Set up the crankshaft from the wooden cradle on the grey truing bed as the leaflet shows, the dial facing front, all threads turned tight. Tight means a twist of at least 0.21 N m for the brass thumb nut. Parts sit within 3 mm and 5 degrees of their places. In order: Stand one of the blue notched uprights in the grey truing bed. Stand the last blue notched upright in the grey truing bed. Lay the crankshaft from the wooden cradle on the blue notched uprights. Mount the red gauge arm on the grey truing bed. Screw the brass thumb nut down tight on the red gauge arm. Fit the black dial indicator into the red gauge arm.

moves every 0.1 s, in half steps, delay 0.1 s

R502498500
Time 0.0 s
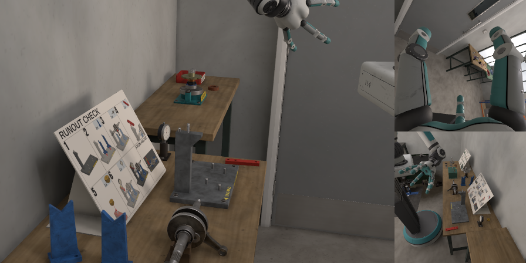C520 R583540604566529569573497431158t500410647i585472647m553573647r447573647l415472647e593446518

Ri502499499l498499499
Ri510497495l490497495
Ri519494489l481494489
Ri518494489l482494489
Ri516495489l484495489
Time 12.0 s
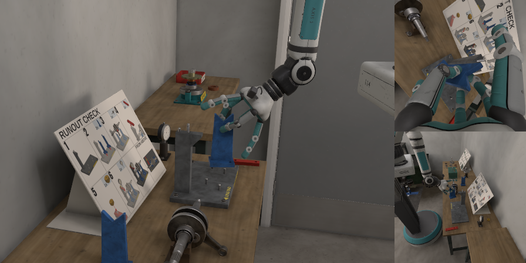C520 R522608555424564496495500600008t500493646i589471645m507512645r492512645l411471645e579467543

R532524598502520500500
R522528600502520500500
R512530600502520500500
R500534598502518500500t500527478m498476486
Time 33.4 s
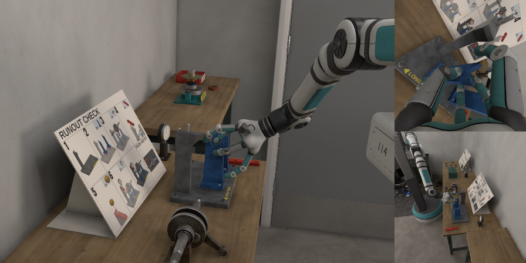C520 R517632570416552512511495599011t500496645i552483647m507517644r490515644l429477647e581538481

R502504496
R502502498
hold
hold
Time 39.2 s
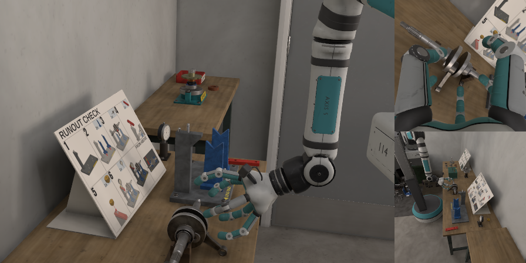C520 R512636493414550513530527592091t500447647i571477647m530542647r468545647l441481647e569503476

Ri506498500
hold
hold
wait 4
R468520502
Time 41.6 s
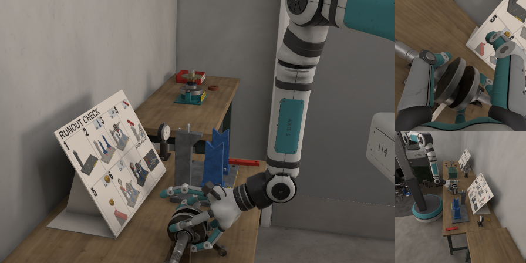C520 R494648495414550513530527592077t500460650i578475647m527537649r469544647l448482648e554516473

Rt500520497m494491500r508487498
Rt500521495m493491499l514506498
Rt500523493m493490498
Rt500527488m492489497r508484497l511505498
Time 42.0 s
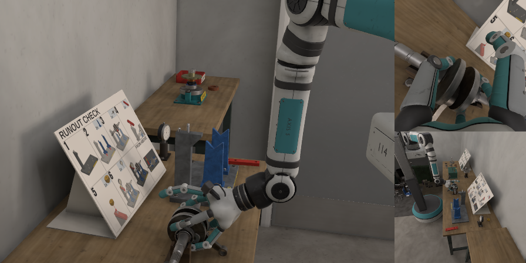C520 R493647495414550513530527592064t500470650i578475647m521529650r470546648l450483648e554516473

hold
hold
R506490508502502500500t500514493
R508482510t500520489l511503498
R508468508502502500500t500524487
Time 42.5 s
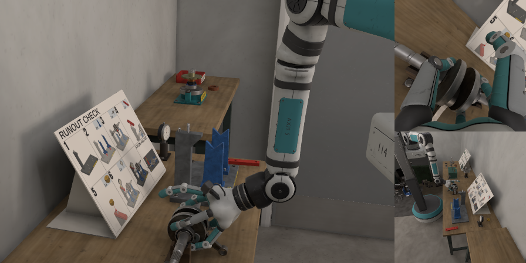C520 R493647495414550513530527592064t500472650i578475647m520529651r469547648l450485648e554515473

R508450504t500529484m494489497r510482497
R506432504t500528483m494488496l512504498
R504420504t500527484r515481497
R502412504
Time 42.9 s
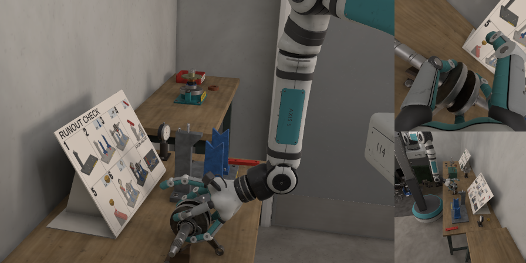C520 R494640496414550514530527591066t500478647i578475647m518533651r461550648l449485648e555509472

R504404500
R504418498
R504440498
R504466498
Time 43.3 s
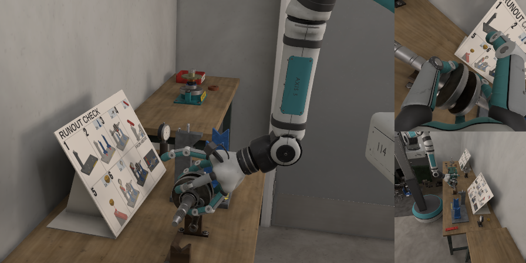C520 R494622496414549515531527591067t500480646i578475647m519535651r462552648l450487647e557491467

hold
hold
R522472496
R544452494
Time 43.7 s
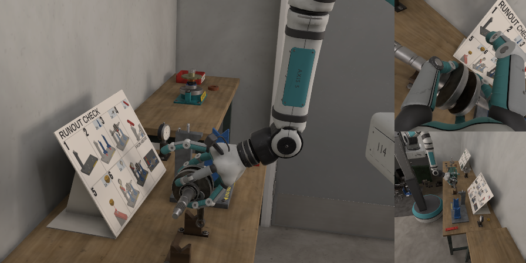C520 R494620496414549514530527591067t500480646i578475647m518535651r462552648l450487647e558490467

R570434490
R586430482500498496500
R596440474
R600458468
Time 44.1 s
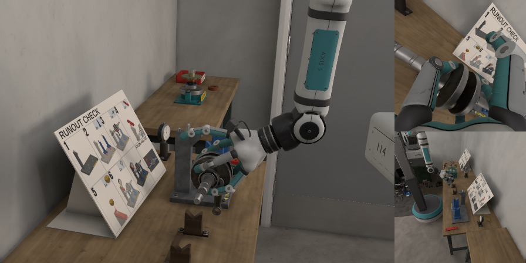C520 R510608494414549514530526592067t500480646i578475647m519535651r462552648l450487647e572476464

R590484472500500498500
R576502480
R554510486
R536510492500500498500
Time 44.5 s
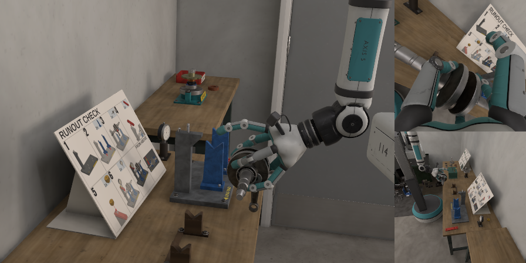C520 R526606489414549514530526592067t500480646i578475647m518535651r462552648l450487647e582475465

R518504496
hold
hold
R502490496500500496500
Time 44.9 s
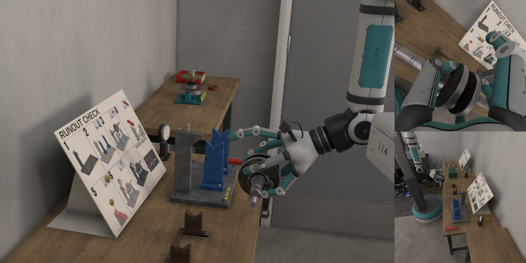C520 R531609489414549514530527592067t500480645i578475647m518535651r462552648l450487647e586477467

hold
R504492498500500496500
B499497500
B497491500
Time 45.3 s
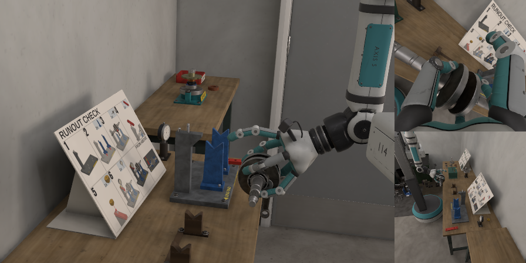C520 R531609488414549514531527591067t500480645i578475647m518535651r462552648l450487647e586477467

B495483500
B494477500
B492471500
B491466500
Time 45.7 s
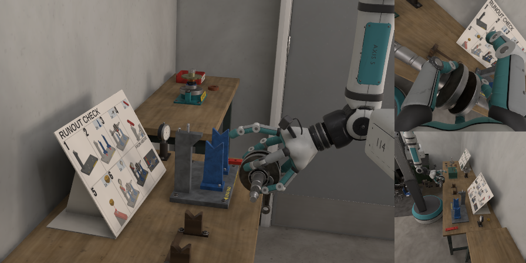C520 R532609495414550514531526591067t500480645i578475647m518535651r462552648l450487647e587477474

R504490498 B489462501
B488458501
B487454500
B487451500
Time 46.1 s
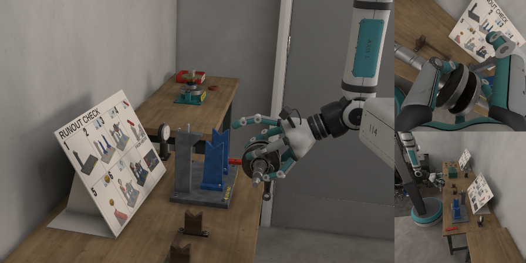C520 R535609512414550514530527592067t500480645i578475647m518535651r462552648l450487647e590477491

B486450500
B486449500
B486449500
B486449501
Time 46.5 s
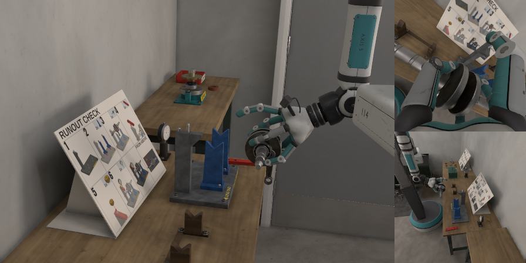C520 R540609535414550514530527591067t500480645i578475647m518535651r462552648l450487647e595477513

B486451501
B487454500
B488457500
B489461500
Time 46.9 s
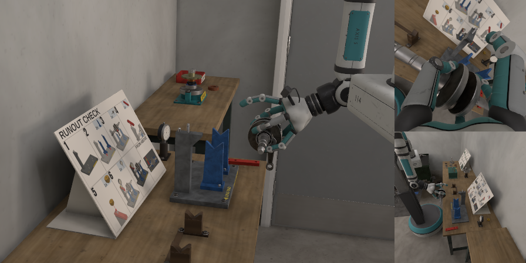C520 R544609557414550514530527592067t500480645i578475647m518535651r462552648l450487647e599477535

B490466500
B492472500
B494477501
B495483500
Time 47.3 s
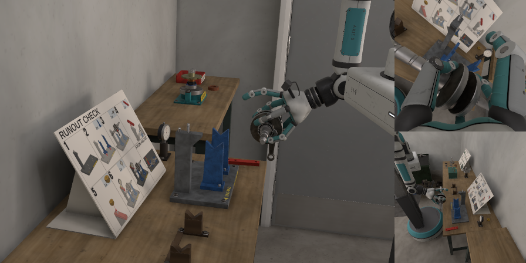C520 R548609572414550514530527592067t500480645i578475647m518535651r462552648l450487647e603477551

B497489500
hold
hold
hold
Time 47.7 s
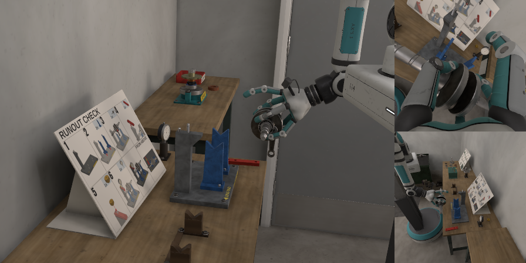C520 R549609578414550514530527592067t500480645i578475647m518535651r462553648l450487647e604477556

R496472500 B500500500
R490450504
R484424504502500498500
R480410500502500500500
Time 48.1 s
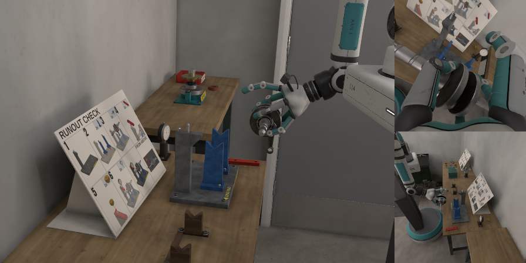C520 R547604578414550514530527592067t500480645i578475647m518535651r462553648l450487647e603473553

R476400500
R474400500502498498500
R470402504504498496500
R466410506504500496500
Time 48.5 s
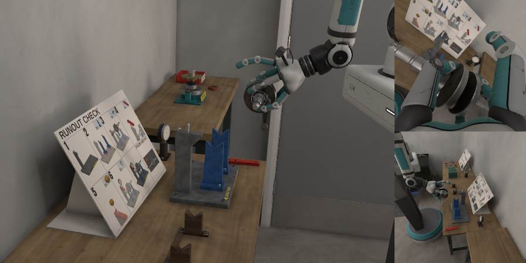C520 R540583578414549514530525592067t500480645i578475647m518535651r461553648l450487647e600455534

R466426506504500496500
R472442506
R478458506502500496500
R484470504
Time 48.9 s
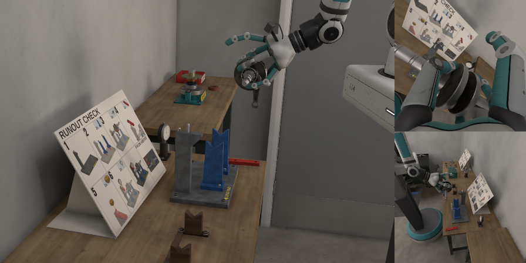C520 R533571580415550515530524593067t500480645i578475647m518535651r461552648l450487647e599449525

R494480500
hold
hold
hold
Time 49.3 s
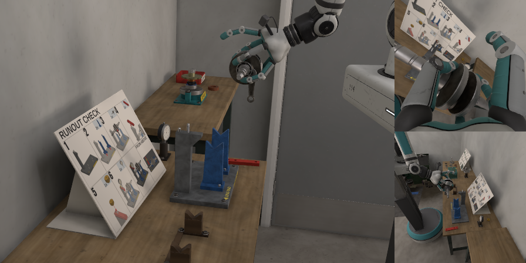C520 R531568580415550515530523593067t500480645i578475647m518535651r461552648l450487647e599448523

hold
hold
R504496498e502504496
R504508498e502514496
R504520498e504526494
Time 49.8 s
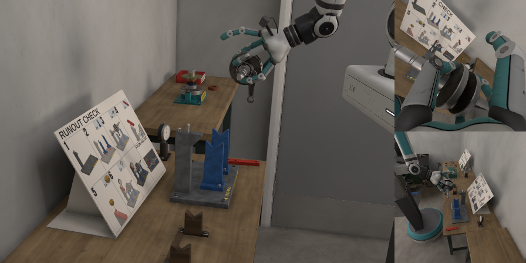C520 R531569581415550515530523593067t500480645i578475647m518535651r461552648l450487647e598448523

R504530496e502534496
R504536496e502538500
R504534496e502538500
R504528498e504534494
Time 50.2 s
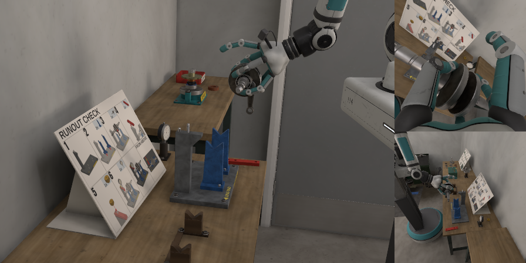C520 R531578581415550515530523593067t500480645i578475647m518535651r461552648l450487647e598456524

R506524498e504532492
R506522496e504530488
R504524496e504532490
R504526496e504534492
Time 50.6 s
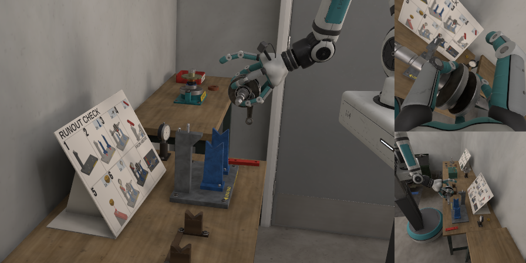C520 R531587581415550515530523593067t500480645i578475647m518535651r461552648l450487647e598466525

R504526496e504534492
R504524498e504532490
R504526498e504534492
R504526496e504534492
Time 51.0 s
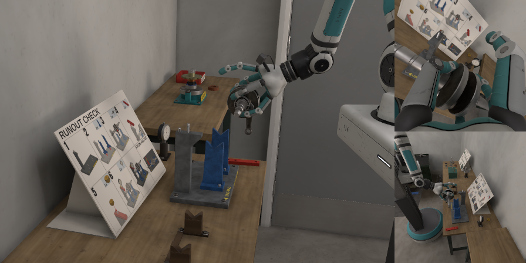C520 R531594581415550515530523593067t500480645i578475647m518535651r461552648l450487647e598472525

R504528496e504534494
R504524498e504532492
R504524498e504532490
R504524496e504532490
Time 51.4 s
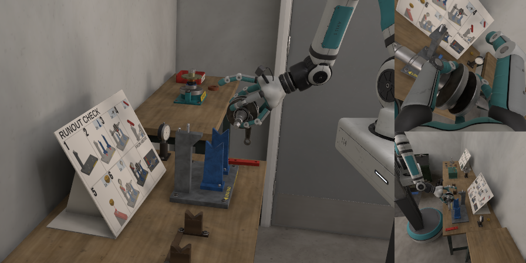C520 R531603581415550515530523593067t500480645i578475647m518535651r461552648l450487647e598482525

R504526496e504532492
R504524498e504532492
R504520498e504530488
R506512496e506526480
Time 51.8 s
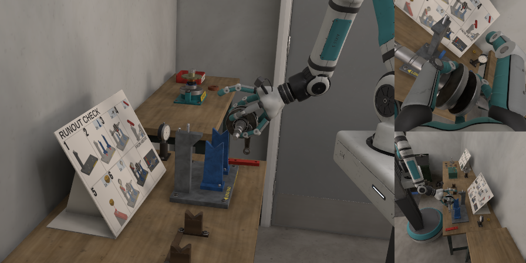C520 R531610581415550515530523593067t500480645i578475647m518535651r461552648l450487647e598488525

R506500496e504518490
Re502506496
hold
hold
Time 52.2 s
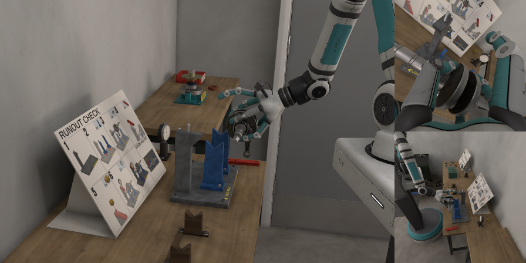C520 R531611580415550515530523593067t500480645i578475647m518535651r461552648l450487647e599491523

hold
R522486508
R546480518
R570476528504500496500
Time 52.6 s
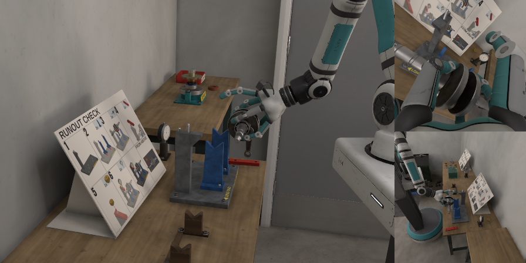C520 R533611582415550515530523593067t500480645i578475647m518535651r461552648l450487647e599491523

R586474532
R590474540502498498500
R586476544504498496500
R568478542
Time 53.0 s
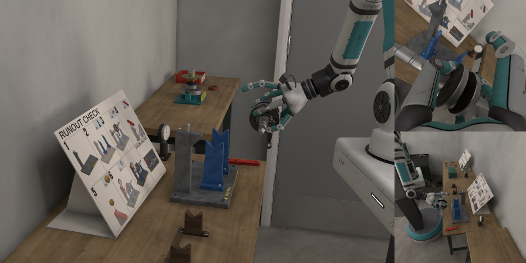C520 R553606592415550516529521593067t500480645i578475647m518535651r461552648l450487647e609491524

R550480536
R532484528502500498500
R522486520
R510488510
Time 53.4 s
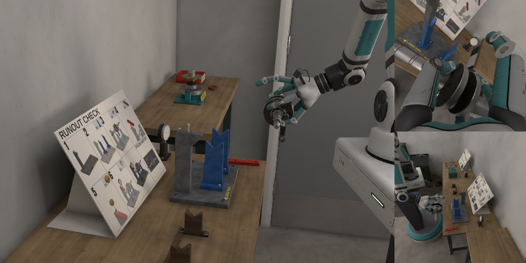C520 R561605598415550516529520594067t500480645i578475647m518535651r461552648l450487647e612492526

R504490502
hold
hold
hold
B507504500
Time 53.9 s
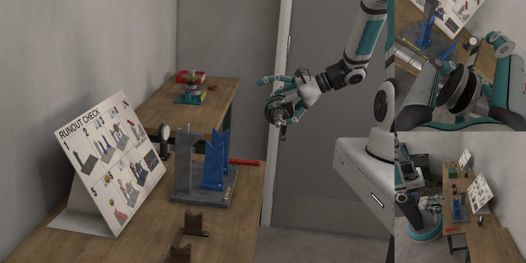C520 R561605599415550516529520594067t500480645i578475647m518535651r461552648l450487647e612493527

B520511500
B533519500
B542524500
B547527500
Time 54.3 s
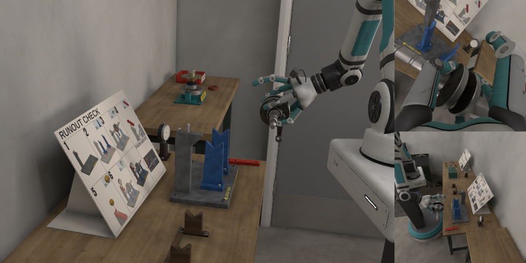C520 R555604595415550516529520594067t500480645i578475647m518535651r461552648l450487647e605492522

B547527500
B541524499
B532518499
B519511500
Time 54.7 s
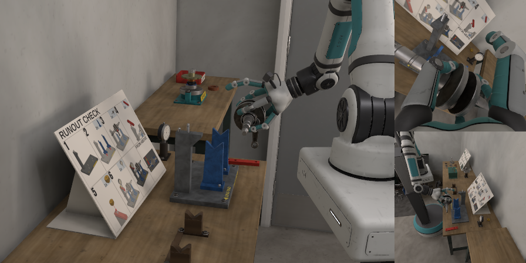C520 R534604581415550516529519594067t500480645i578475647m518535651r461552648l450487647e586493509

hold
hold
hold
hold
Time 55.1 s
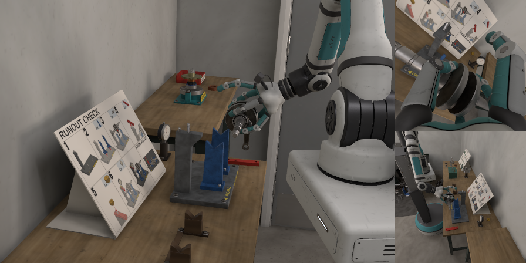C520 R530605579415550516529520594067t500480645i578475647m518535651r461552648l450487647e581493506

hold
hold
hold
hold
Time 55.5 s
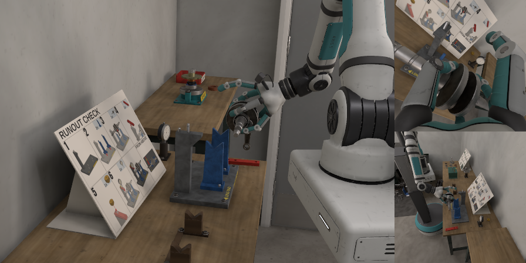C520 R530605578415550516529520594067t500480645i578475647m518535651r461552648l450487647e581493506

hold
B498504500
B492513500
B485525500
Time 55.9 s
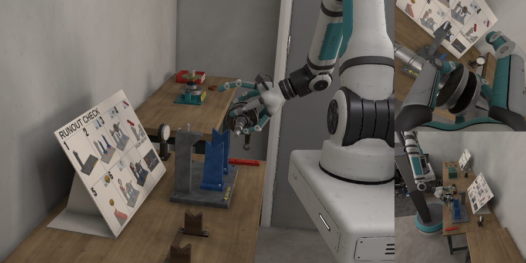C520 R531605577415550516529520594067t500480645i578475647m518535651r461552648l450487647e583493504

B480534499
B477540499
B475542499
B476540499
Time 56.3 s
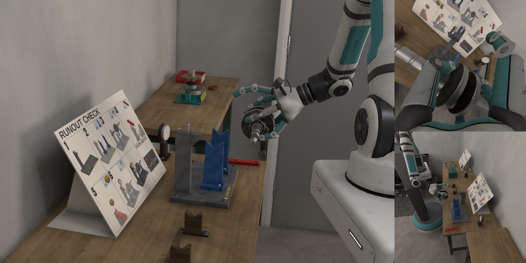C520 R543604560415550516529520594067t500480645i578475647m518535651r461552648l450487647e594492488

B480535499
B485526500
B491515500
hold
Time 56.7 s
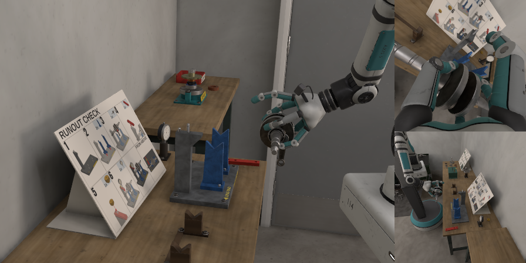C520 R551604549415550517530520594067t500480645i578475647m518535651r461552648l450487647e601493478

hold
hold
hold
hold
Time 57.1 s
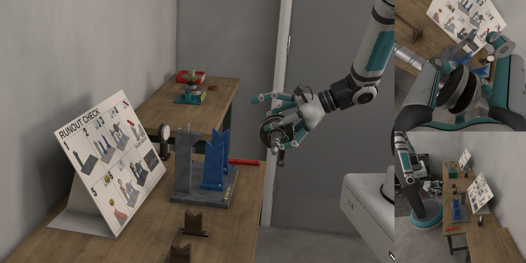C520 R551605550415550516530520593067t500480645i578475647m518535651r461552648l450487647e601493477

B500500500
B506503500
R502492500 B517510500
B531518500
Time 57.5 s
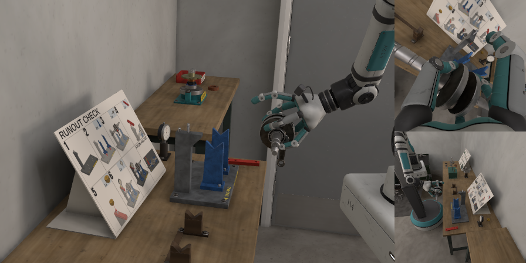C520 R550605549415550516530520593067t500480645i578475647m518535651r461552648l450487647e601493476

B541524500
B546527499
B545527499
B539523500
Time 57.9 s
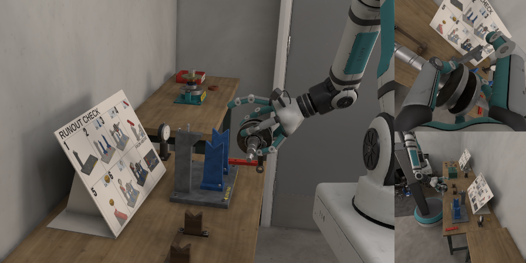C520 R532605536415550517530520593067t500480645i578475647m518535651r461552648l450487647e585493466

B528517500
B515509500
hold
hold
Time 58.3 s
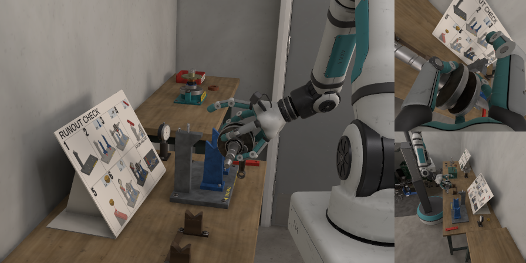C520 R521605529415550517530520593067t500480645i578475647m518535651r461552648l450487647e572493457

hold
hold
hold
hold
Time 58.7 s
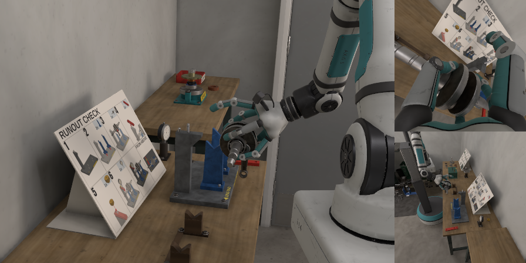C520 R522605530415550517530520593067t500480645i578475647m518535651r461552648l450487647e573493457

hold
hold
R524488508
R548484520
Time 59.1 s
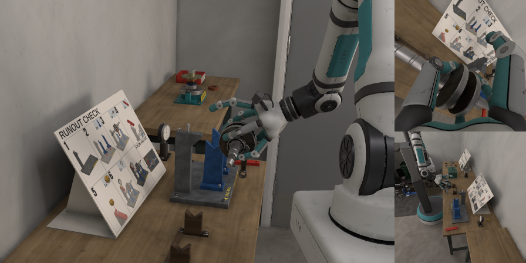C520 R523605530415550516530520593067t500480645i578475647m518535651r461552648l450487647e573493457

R566482544
R568484564500502498500
R552486582
R528490592
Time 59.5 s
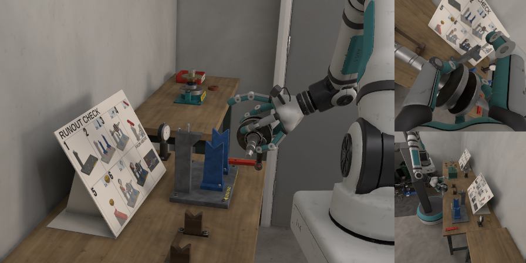C520 R536603542415549517530520593067t500480645i578475647m518535651r461552648l450487647e578496462

R498494596502500498500
R474498594
R452504590502500496500
R440508582
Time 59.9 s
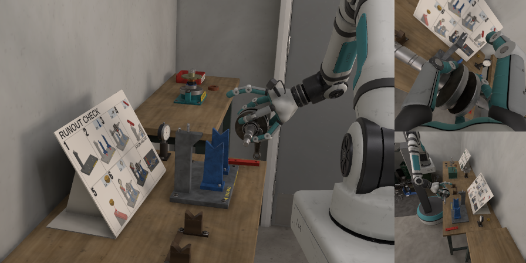C520 R534604563414549516530521593067t500480645i578475647m518535651r461552648l450487647e579506474

R432512574502500496500
R430514566
R438518550504500496500
R452520534
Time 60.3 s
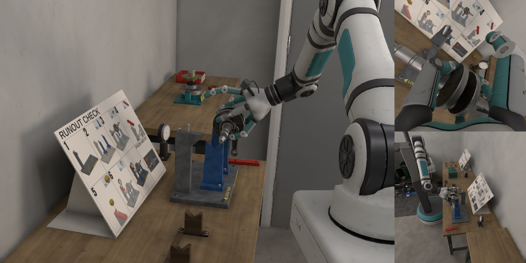C520 R519610579415550515529520594067t500480645i578475647m518535651r461552648l450487647e572518485

R474518518
R492514506
R500504498
hold
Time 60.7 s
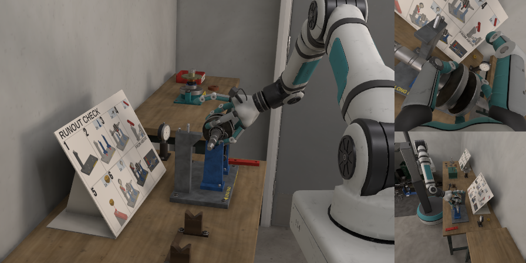C520 R513616583415550516529520594067t500480645i578475647m518535651r461552648l450487647e569525490

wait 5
R504488498
hold
hold
hold
